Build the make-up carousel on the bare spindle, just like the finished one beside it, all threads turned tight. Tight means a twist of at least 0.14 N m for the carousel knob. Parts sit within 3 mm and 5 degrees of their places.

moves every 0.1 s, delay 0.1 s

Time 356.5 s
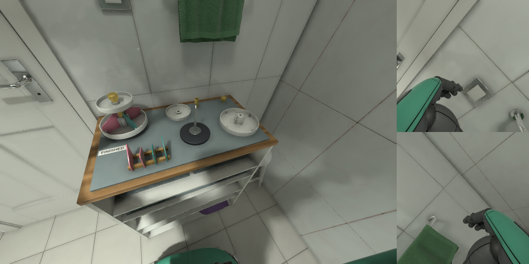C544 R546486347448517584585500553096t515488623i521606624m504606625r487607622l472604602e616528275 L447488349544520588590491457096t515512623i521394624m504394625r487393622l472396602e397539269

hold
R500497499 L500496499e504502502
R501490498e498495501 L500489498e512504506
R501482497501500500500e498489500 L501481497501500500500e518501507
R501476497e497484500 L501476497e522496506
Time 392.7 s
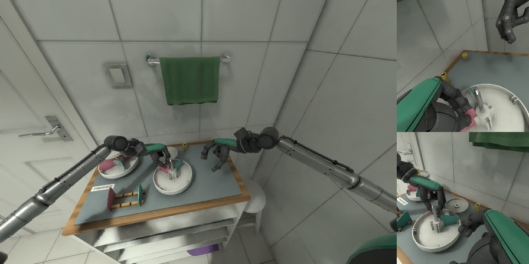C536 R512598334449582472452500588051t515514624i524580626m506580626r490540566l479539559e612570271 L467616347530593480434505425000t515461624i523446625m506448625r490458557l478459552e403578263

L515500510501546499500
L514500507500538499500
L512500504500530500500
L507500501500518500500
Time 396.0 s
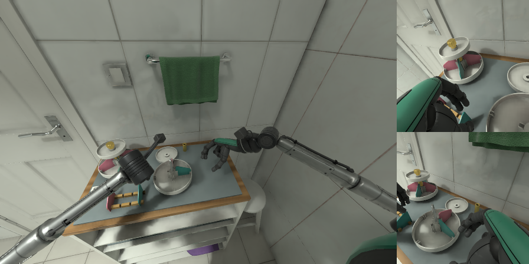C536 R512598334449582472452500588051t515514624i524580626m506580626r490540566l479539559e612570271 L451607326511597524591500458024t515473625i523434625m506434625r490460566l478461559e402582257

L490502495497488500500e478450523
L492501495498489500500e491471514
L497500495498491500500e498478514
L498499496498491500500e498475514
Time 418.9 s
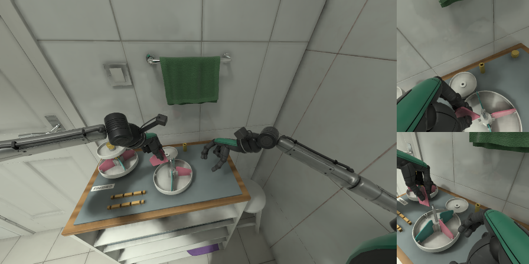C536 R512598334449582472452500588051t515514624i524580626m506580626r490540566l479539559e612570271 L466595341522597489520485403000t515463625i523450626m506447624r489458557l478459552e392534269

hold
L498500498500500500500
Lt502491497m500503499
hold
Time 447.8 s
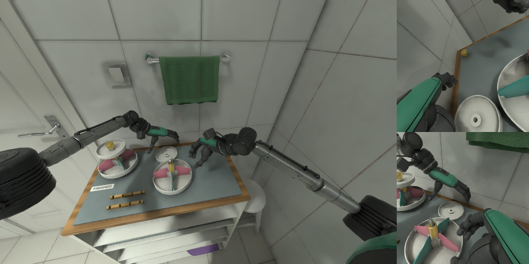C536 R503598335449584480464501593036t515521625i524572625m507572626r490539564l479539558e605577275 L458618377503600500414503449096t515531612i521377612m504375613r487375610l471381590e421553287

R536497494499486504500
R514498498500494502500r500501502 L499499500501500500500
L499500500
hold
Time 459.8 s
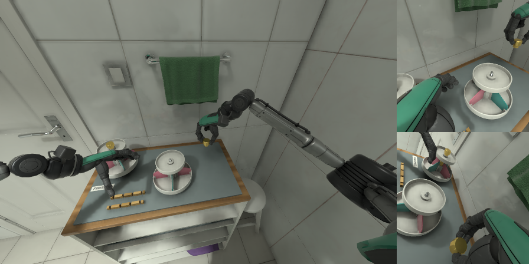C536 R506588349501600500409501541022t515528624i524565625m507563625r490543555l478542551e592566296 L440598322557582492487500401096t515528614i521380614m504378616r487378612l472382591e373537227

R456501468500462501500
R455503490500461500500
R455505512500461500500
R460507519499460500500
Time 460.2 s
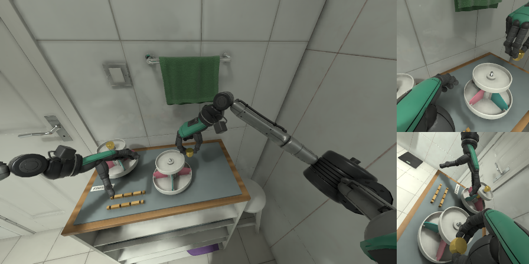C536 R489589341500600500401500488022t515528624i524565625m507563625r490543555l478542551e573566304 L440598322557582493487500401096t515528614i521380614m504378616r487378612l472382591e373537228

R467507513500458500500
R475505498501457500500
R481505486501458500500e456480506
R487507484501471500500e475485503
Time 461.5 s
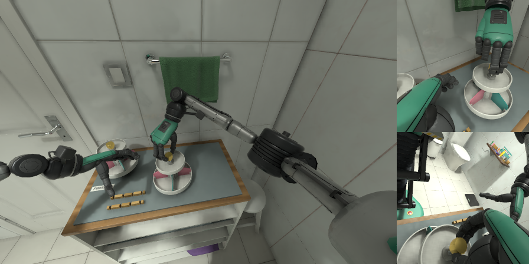C536 R473594340500600500439500421022t515528624i524565625m507563625r490543555l478542551e547557309 L440598322557582492487500401096t515528614i521380614m504378616r487378612l472382591e373537227

hold
hold
R500500503498500499500
R500500505497500497500
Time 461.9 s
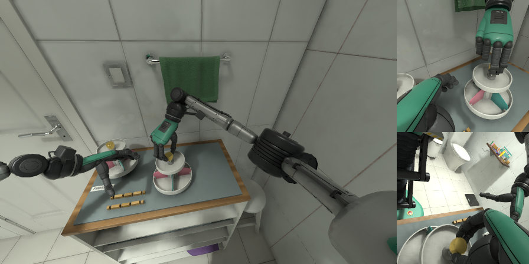C536 R473594340501600499439500421022t515528624i524565625m507563625r490543555l478542551e546557309 L440598322557582492487500401096t515528614i521380614m504378616r487378612l472382591e373537228

hold
hold
R500502500
R501504500
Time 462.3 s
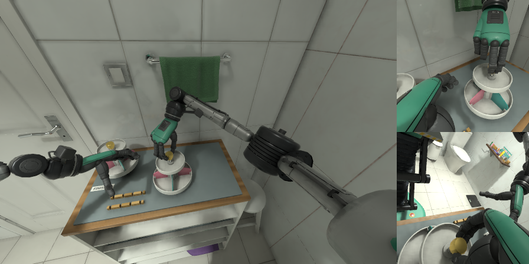C536 R473595341503600498439500421022t515528624i524565625m507563625r490543555l478542551e544556309 L440598322557582492487500401096t515528614i521380614m504378616r487378612l472382591e373537227

R501505500
R500504500
hold
Rt504528490
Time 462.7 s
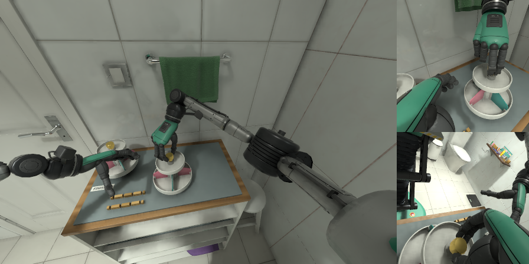C536 R473596341503600498439500421022t515528624i524565625m507563625r490543555l478542551e544556309 L440598322557582492487500401096t515528614i521380614m504378616r487378612l472382591e373537227

R500500499
hold
Rt504533487i498484495m498485494
R500502500t504537483i498482493m498483492
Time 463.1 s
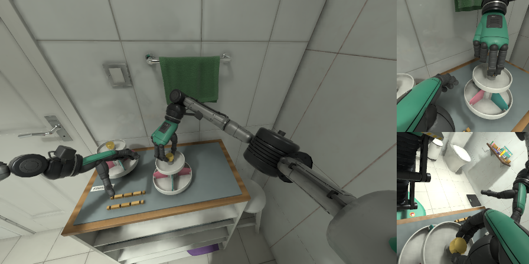C536 R473596341503600498439500421021t516528624i524565625m507563625r490543555l478542551e544557309 L440598322557582492487500401096t515528614i521380614m504378616r487378612l472382591e373537227

R500504500500504500500t504538483i497481493m499482492
R500505501500525500500
R501503501500547500500t503535485i497483494m499485493
R502504501500560500500t503538483i497481493m498483492e559523492
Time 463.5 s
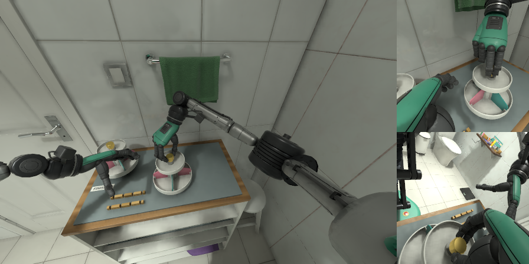C536 R473597341503600497417501444021t516528624i524565625m507562625r490543555l478542551e554562309 L440598322557582493487500401096t515528614i521380614m504378616r487378612l472382591e373537228

R502505502500563500500
R502505501499562501500e543516487
R502505501499561501500e527520485
R502505500499560501500e513518488
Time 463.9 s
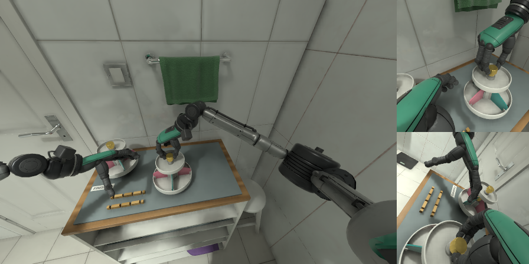C536 R473597341499600496404500527021t516528624i523565625m507562625r490543555l478542551e571568304 L440598322557582493487500401096t515528614i521380614m504378616r487378612l472382591e373537228

R502505500500560500500e500514492
R501505499500561500500
R501505499499563500500e472508501
R501505499499564500500e461505504
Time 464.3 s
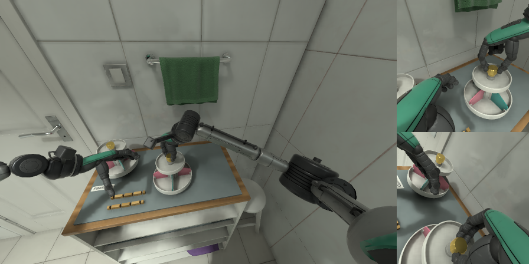C536 R474598341496600498457500590021t515528624i523565625m507563625r490543555l478542551e566573303 L440598322557582493487500401096t515528614i521380614m504378616r487378612l472382591e373537228

R500505499499563499500e452503503
R500505498500556499500e454495504
R499505498500548499500e463481508
R498505498499542500500e472456518
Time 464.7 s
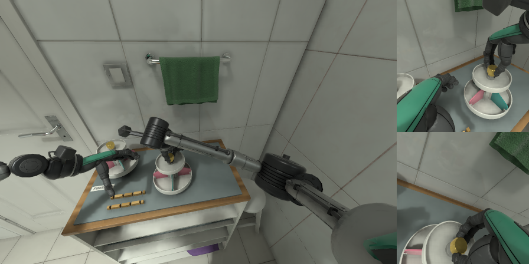C536 R474598341496600501533500594021t515528624i523565625m507563625r490543555l478542551e549570305 L440598322557582493487500401096t515528614i521380614m504378616r487378612l472382591e373537228

R498505498498546500500e470432521
R499505498499554500500e460427512
R499505498499560499500e453439498
R498505498499562500500e450458489
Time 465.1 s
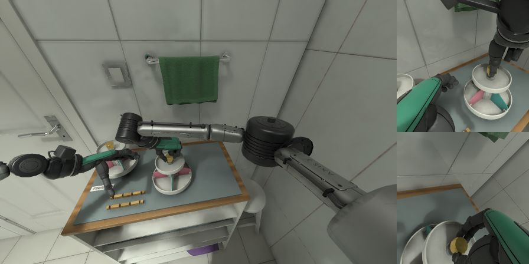C536 R474598341498600504587500549021t515529624i523565625m507563625r490543555l478542551e535543310 L440598322557582493487500401096t515528614i521380614m504378616r487378612l472382591e373537228

R498504498499548500500e463478487
R499504499499524501500e482493493
R499504499
hold
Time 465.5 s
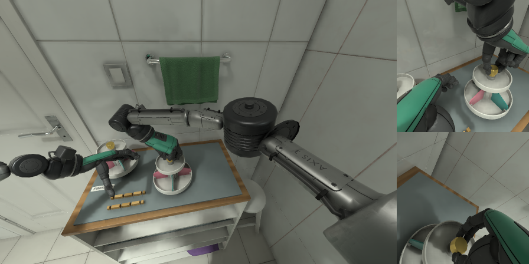C536 R474598340499600504600500508021t515528624i523565625m507563625r490543555l478542551e525537306 L440598322557582493487500401096t515528614i521380614m504378616r487378612l472382591e373537228

Rt503535485i498481493m499483493
R499503499t501518494i499491497m499491497
R500501500t500499500i499500500m500499500
R500500500500494500500i499501500m500501500
R500500500500485500500t500499500i500502500m500502500
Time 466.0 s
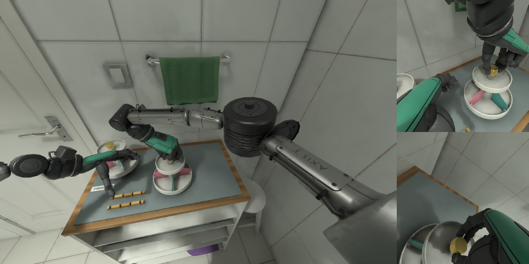C536 R474598340499600504599500510025t515526624i523567625m507564625r490543555l478542551e526537307 L440598322557582492487500401096t515528614i521380614m504378616r487378612l472382591e373537228

R500500500500469500500t500499500i500502500m500502500
R501499501501454500500t500497500i500502500m500503500
R502498501501444500500t500493500i500507500m500508500r500499502l500499501
R502498501501441500500t500495500i501506500m500509499r500498506l501498505
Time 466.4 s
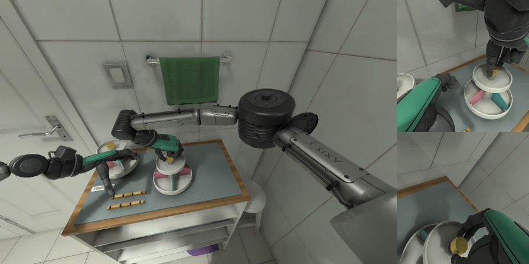C536 R474598341497600503577500564032t515523624i523571625m507569625r490543556l478542551e538532310 L440598322557582493487500401096t515528614i521380614m504378616r487378612l472382591e373537228

R501499501501441500500i501503500m500505500r500498505l500498504
R500499501501441500500i500499500m500501500r500499507l501498505
R500499501501440500500i500499500r500499505l501499504e554490499
R500499501501440500500m500499500r500499504l501499504
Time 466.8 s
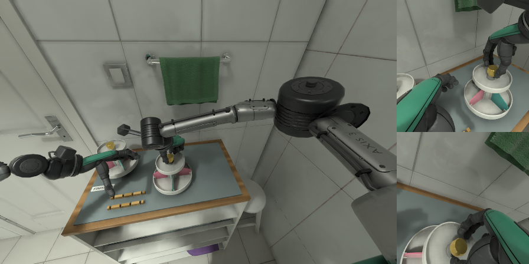C536 R474598341495600500503500600039t515520624i524573625m506574625r490541564l479539557e558528312 L440598322557582493487500401096t515528614i521380614m504378616r487378612l472382591e373537228

R500498501502442500500r500500502l500500502
R500499501502445500500r500500501l500500501e538500493
R500499501501449500500
R499499502501456500500
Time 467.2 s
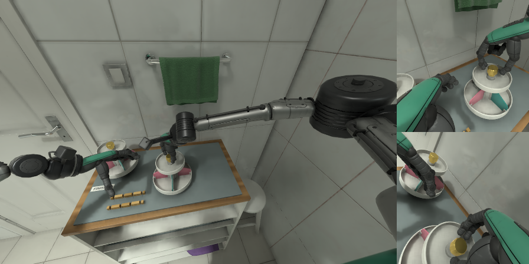C536 R474597340497600499431499573039t515520624i524573625m506573625r490540566l479539559e574526309 L440598321557582492487500401096t515528614i521380614m504378616r487378612l472382591e373537227

R499498502501461501500
R499499502500463500500
R499499501501463500500
R498500500501462500500e495538503
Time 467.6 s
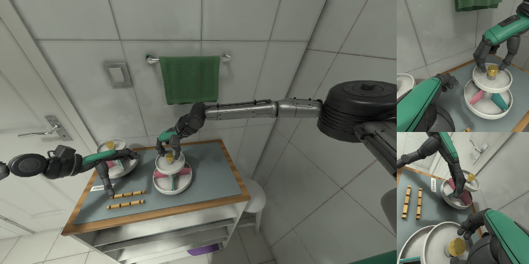C536 R474596341498600498404498527039t515520624i524573625m506573625r490540566l479539559e576531309 L440598322557582493487500401096t515528614i521380614m504378616r487378612l472382591e373537227

R499500500501459500500e487548503
R500501500501452499500
R499500499502445499500
R498500498503441499500
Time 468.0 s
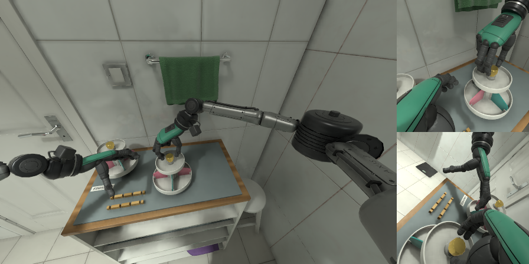C536 R473597341499600498408499462039t515520624i524573625m506573625r490540566l479539559e565546311 L440598322557582492487500401096t515528614i521380614m504378616r487378612l472382591e373537227

R498500497502445499500
R499499497501465499500
hold
hold
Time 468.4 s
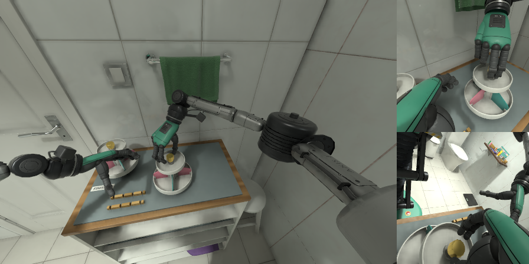C536 R473596340500600499439499421039t515520624i524573625m506573625r490540566l479539559e551547312 L440598322557582492487500401096t515528614i521380614m504378616r487378612l472382591e374537227

R501500501
hold
hold
R500500500
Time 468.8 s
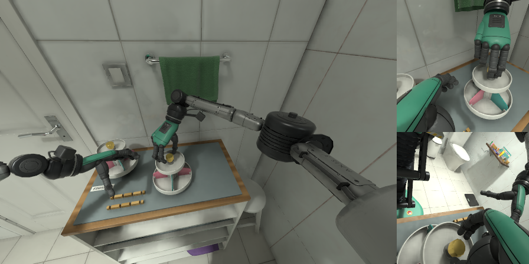C536 R473596340500600500439500421039t515520624i524573625m506573625r490540566l479539559e550546312 L440598322557582492487500401096t515528614i521380614m504378616r487378612l472382591e373537227

hold
R501500500t500504500i500495500m500495500
R500501500
R500502500t500504500i500495500m500495500
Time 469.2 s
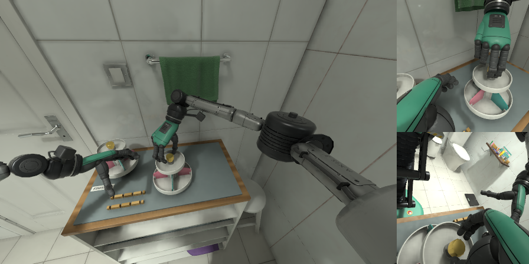C536 R473596340500600500439500421032t515523624i524570625m506570625r490540566l479539559e550547312 L440598322557582492487500401096t515528614i521380614m504378616r487378612l472382591e373537227

R500502500t499500500i500495500m500495500
R500502499t500499500i500495500m500495500
R500502499i500495500m500495500
Rt500499500i500495500m500495500
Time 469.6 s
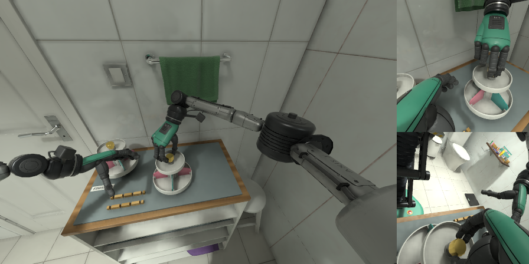C536 R473597340500600500439500421027t515522624i524564625m506564625r490540566l479539559e550547312 L440598322557582492487500401096t515528614i521380614m504378616r487378612l472382591e373537227

R500501500i500495500m500495500
R500501500i500500499m500498500
Rt501516497i499493497m499494497r500500499l500500499
R501501501t503531491i498486495m499488494r500500497l501500498
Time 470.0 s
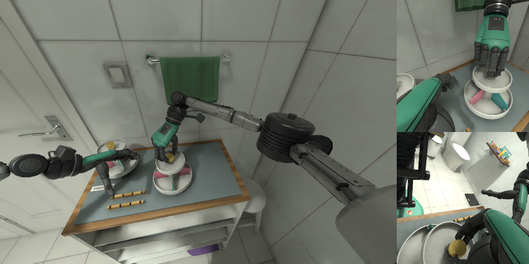C536 R473598340500600500439500421024t515522624i524562625m506560625r490540566l478539559e550547312 L440598322557582493487500401096t515528614i521380614m504378616r487378612l472382591e373537228

Rt503534488i497484494m499486493l501501497
Rt503527491i497485495m500489494r500500497
R500501500500515500500t504531489i497483494m500486493r500500497l501500497
R500502502500539500500t504525492i498485495m500489495r500500497l500500498e543501500
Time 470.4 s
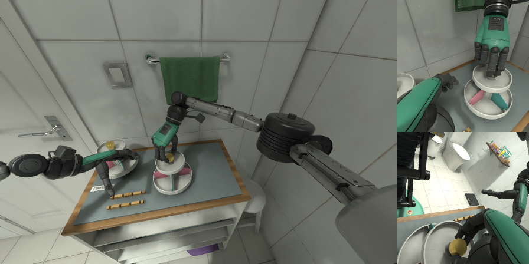C536 R473598340500600500433500425021t514525624i524562625m507560625r490540562l479540556e552548312 L440598322557582492487500401096t515528614i521380614m504378616r487378612l472382591e373537227

R501503502500554500500t504527491m499488495r500500497l500500498
R502503502500557501500t504531488i496484493m498487493r500500497l500500498
R501504502500554501500t505536485i495481492m498484492l500501498e540487494
R500504502500549501500r500501498l500501498e528481495
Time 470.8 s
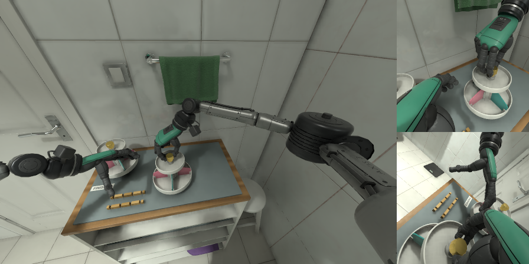C536 R473598341501600500400501492020t514526624i524562625m505559624r490540558l479540553e571545311 L440597322557582493487500401096t515528614i521380614m504378616r487378612l472382591e373537228

R500503501500545501500t506535486i497480492e517481497
R500503501500544501500m501486493r500501499l500501499e509490498
R500503501500544501500
R500503501500545500500i495480492r499501499l500501499
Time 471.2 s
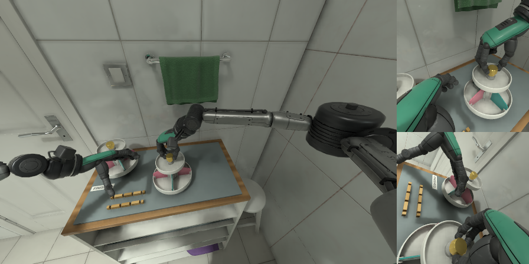C536 R473598341500600500415500552019t514526624i526561625m505558624r490541557l478541551e576539310 L440598322557582493487500401096t515528614i521380614m504378616r487378612l472382591e373537228

R500504500500549500500
R500504500500556500500
R500504500500561500500t506536485r500501499e457504508
R500504500500563500500e450505506
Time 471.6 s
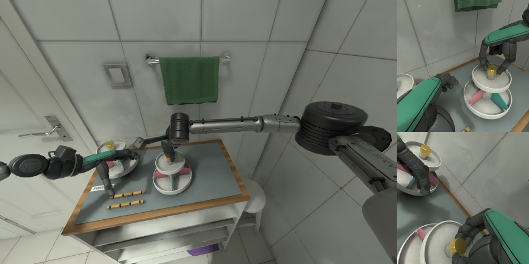C536 R474598342500600499473501596020t514525624i524562625m505558624r490542556l478542551e565540312 L440598322557582493487500401096t515528614i521380614m504378616r487378612l472382591e373537228

R500504500500564500500e444506503
R500504500500564500500e443511498
R499505499499563500500e443502495
R499505499499563500500e444487491
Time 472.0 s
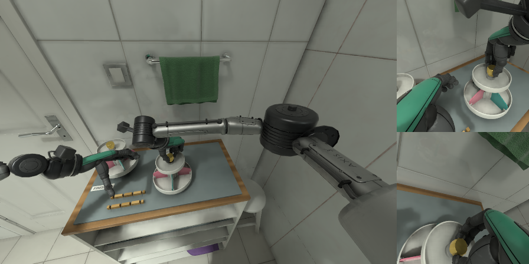C536 R474598342499600500558501581020t513526624i523562625m505558624r490543556l478542551e544542312 L440598322557582493487500401096t515528614i521380614m504378616r487378612l472382591e373537228

R499504499499563499500e447490488
R499504499499563499500e452492484
R499504499500548500500e463494488
R499504500500524500500
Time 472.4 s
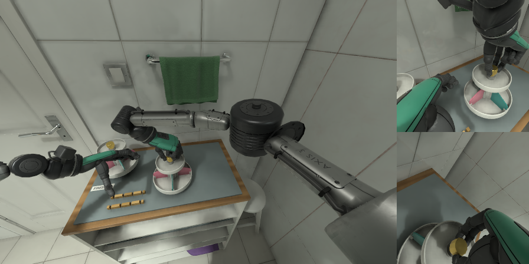C536 R475598341500600500599500513020t514526624i524562625m505559624r490543556l478542551e526537307 L440598322557582493487500401096t515528614i521380614m504378616r487378612l472382591e373537228

hold
hold
R500503501500500500500t505534487m500487494
R500502500t502517495i498490497m501494497
R500500500500499500500t500499500i500500501m501500500
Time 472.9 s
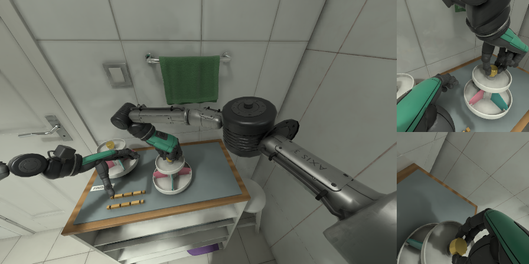C536 R474598341500600500600500508020t514526624i523562625m504558624r490543556l478542551e525537307 L440597322557582493487500401096t515528614i521380614m504378616r487378612l472382591e373537228

R500500500499490500500i500501500m500501500
R500500501500479500500t500499500i500501500m499501500e513498505
R500500502500463500500t500499500i500501499m500502500
R500499502501449500500t500497500i500503500m500503500
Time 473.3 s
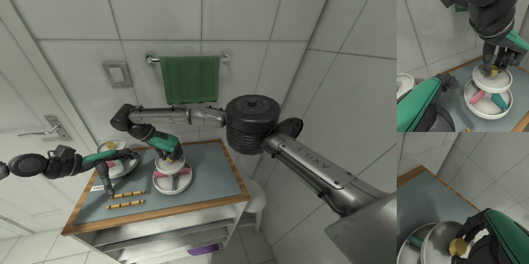C536 R475598341500600500596500527025t514523624i524565626m504561625r490543556l478542551e530536308 L440598322557582493487500401096t515528614i521380614m504378616r487378612l472382591e373537227

R500498502501442500500t500493500i500509499m501512500r500498503l500499501
R499498502500441500500t500496500m501514500r500498506l501498506
R499499501500441499500t501499501i500505500m501509501r500499505l500499504
R499499501500440499500r500500503l500499503
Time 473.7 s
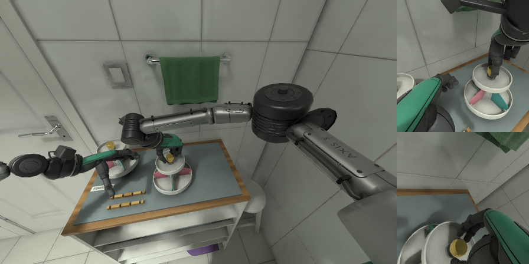C536 R474598341500600500546500589040t514518624i524573625m505573625r490541560l478540554e548530312 L440598322557582492487500401096t515528614i521380614m504378616r487378612l472382591e373537227

R499498500500440500500t501502500m501499500r500500502l501498503
R499499500500441500500r500500502
R499499500500442500500r500500502e545498494
R499499501500444501500r500500502l500500501
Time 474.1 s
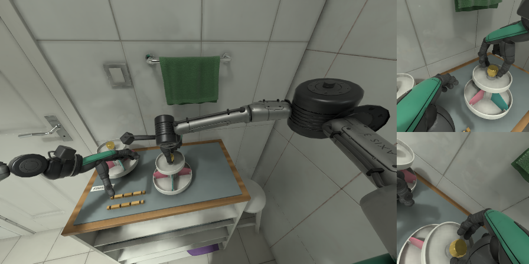C536 R473598341501600500464501593038t515520624i524573625m506574625r490541563l479538558e567529311 L440598322557582493487500401096t515528614i521380614m504378616r487378612l472382591e373537227

R499498501500450501500r500500502
R499500501500456501500r500500502l500501501
R499499501500460501500
R499499501500461501500l500501501
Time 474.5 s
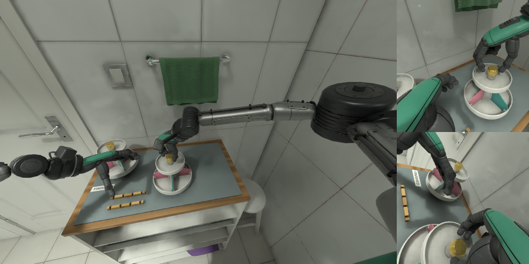C536 R473598341501600500413500549038t515521624i524573625m506574625r490541565l479539559e575531310 L440598322557582492487500401096t515528614i521380614m504378616r487378612l472382591e373537228

R499499500500460500500
R499500499500457500500e489537503
R500500499500451499500
R501501499500445499500
